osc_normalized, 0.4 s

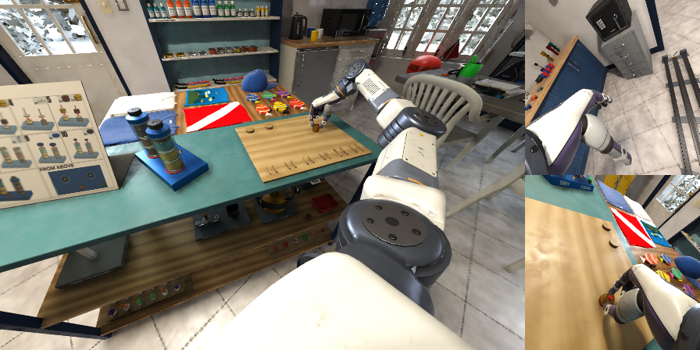R 434 -711 39, -4 8 -100, 91 40 0, 8, tips 15 30 124, 15 62 125, 7 43 72, -10 40 64, -21 39 57. L 101 731 167, 0 0 -100, 12 -99 0, 96, tips 15 12 123, 21 -106 124, 4 -106 125, -13 -107 122, -28 -104 102. Base. Head -45 44. Camera 108 -58 405, 51 -51 -70, -71 -71 0

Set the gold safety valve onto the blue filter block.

[0.003, 0.008, 0.017, 0.000, 0.000, 0.000, 1.00, 0.004, 0.016, -0.004, 0.002, -0.010, -0.001, 0.001, 0.002, -0.028, 0.001, -0.001, -0.025, 0.000, 0.004, -0.016, 0.000, 0.000, 0.000, 0.000, 0.000, 0.000, -1.00, 0.000, 0.000, 0.000, 0.000, 0.000, 0.000, 0.000, 0.000, 0.000, 0.000, 0.000, 0.000, 0.000, 0.000, 0.000, 0.000, 0.000, 0.000, 0.000, 0.000]
